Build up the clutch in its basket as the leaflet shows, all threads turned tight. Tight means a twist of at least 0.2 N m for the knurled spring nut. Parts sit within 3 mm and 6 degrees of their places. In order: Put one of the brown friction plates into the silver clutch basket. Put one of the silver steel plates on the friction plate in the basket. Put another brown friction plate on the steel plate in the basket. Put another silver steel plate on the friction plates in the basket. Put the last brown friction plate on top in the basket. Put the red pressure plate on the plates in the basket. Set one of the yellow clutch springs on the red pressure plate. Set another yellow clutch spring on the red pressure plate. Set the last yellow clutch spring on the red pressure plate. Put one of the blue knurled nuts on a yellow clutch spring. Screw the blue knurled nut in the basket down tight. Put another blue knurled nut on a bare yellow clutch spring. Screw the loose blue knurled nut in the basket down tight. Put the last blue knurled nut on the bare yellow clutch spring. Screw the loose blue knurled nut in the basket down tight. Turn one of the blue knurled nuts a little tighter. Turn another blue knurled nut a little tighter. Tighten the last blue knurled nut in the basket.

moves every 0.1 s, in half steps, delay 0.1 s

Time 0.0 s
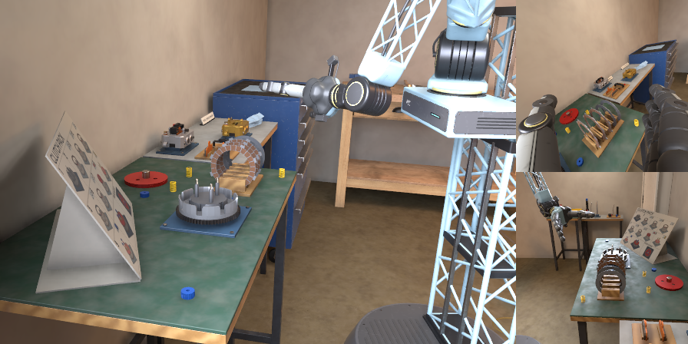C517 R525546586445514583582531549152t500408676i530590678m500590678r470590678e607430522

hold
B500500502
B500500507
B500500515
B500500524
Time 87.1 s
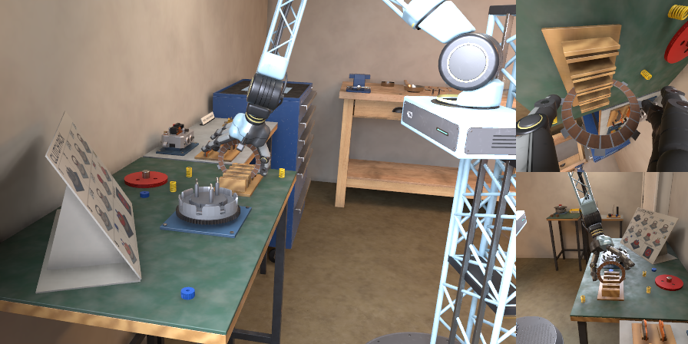C517 R487598612476582553410461518143t500415677i530606671m500581679r470602673e545436602

R500486500
R500490500r500497502
Ri500498501r500498501
hold
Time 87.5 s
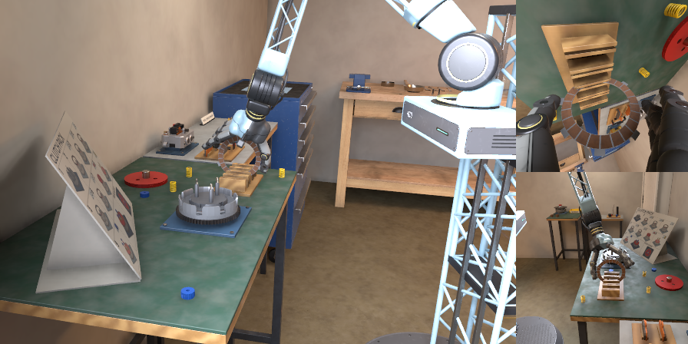C517 R487596613476582553410461518143t500415676i530604672m500580679r470596676e547435602

hold
R500466500i500498501m500475504
R500430497500500503500
R499400489496506510500
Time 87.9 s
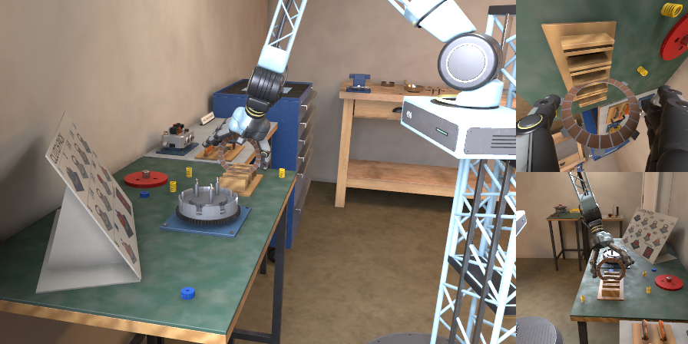C517 R487590613475581553410461519143t500414676i530601674m500580679r470595676e551430600

R497396473491516519500i500498501e574430477
R490414451485526532500e567450503
R486438431478532545500e549478533
R484460419475534552500e527504554
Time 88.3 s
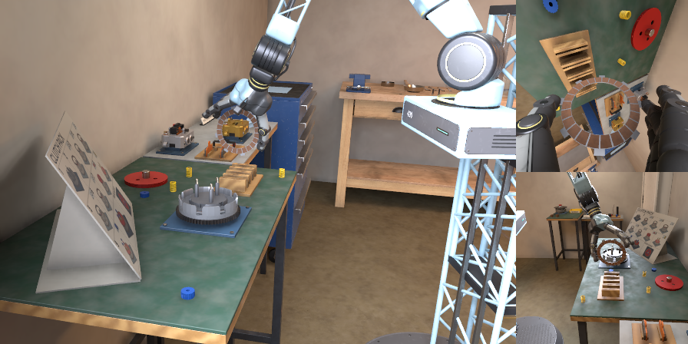C517 R486572603466580549425445537143t500414676i530600675m500580679r470595676e564419600

R482474412472532553500e510526567
R482486406469528550500e490548577
R479492403467524549500e477554562
R477498402465522549500e461554540
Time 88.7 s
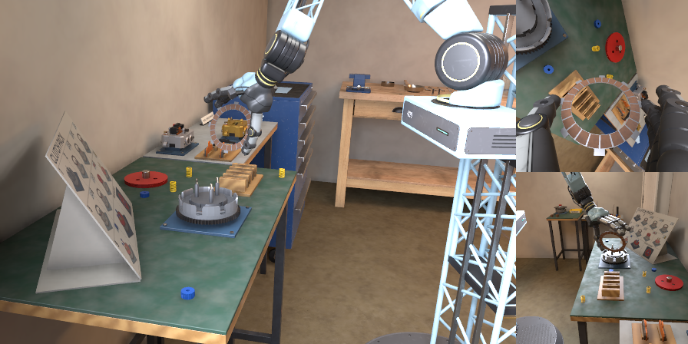C517 R482567585448574542457435563143t500414676i530600675m500580679r470595676e564426613

R477508396462522549500e445564529
R478514395459520549500e431578527
R480522402456518546500e427594528
R482526409453516544500
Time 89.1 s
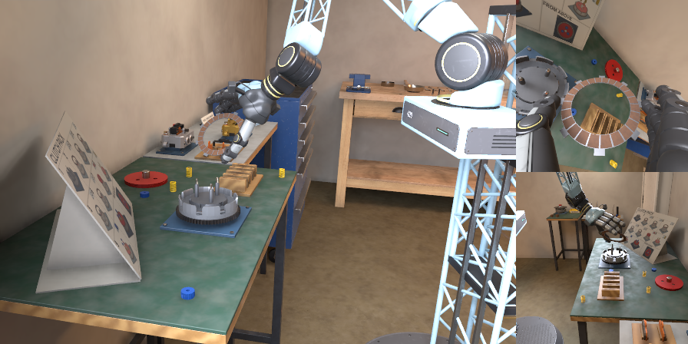C517 R477569564431565532489447584143t500414676i530600675m500580679r470595676e551441618

R485536417453518541500e422596503
R486546423451518540500e418580472
R488556433451516534500e424572453
R490562451452514530500e434568457
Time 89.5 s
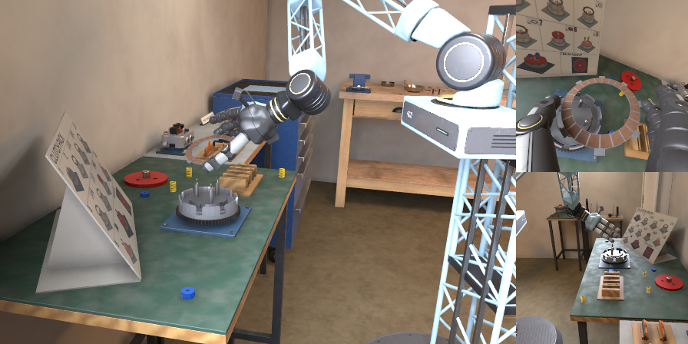C517 R473578548418553522512479597143t500414676i530600675m500580679r470595676e535458614

R496564472460512524500e445560462
R499558486474508514500e459550471
R500542494486504506500e475538489
R500520500
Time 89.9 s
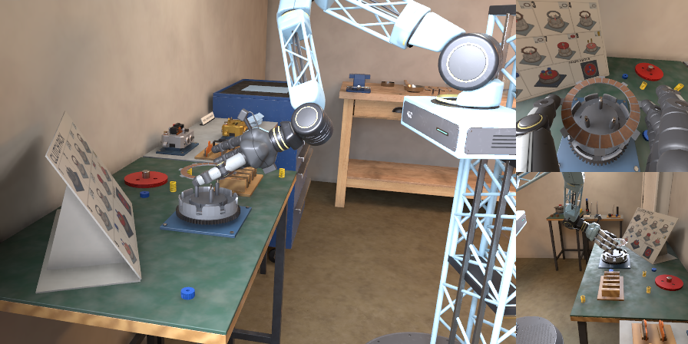C517 R472589543414547517520501598143t500414676i530600675m500580679r470595676e526469609

hold
hold
hold
R501502501
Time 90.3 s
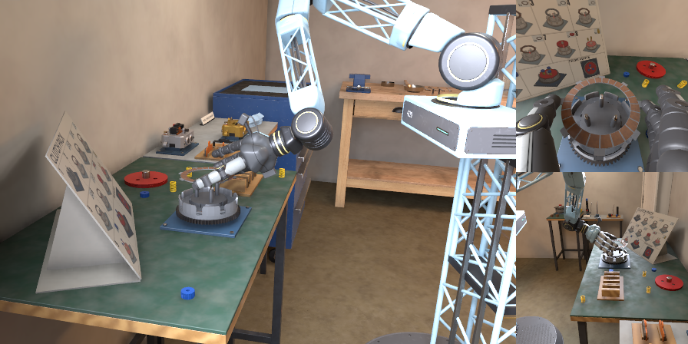C517 R473590544414547517520501598143t500414676i530600675m500580679r470595676e526470609

R503506500
R503510500500502503500
R501510499
R503512497500500503500
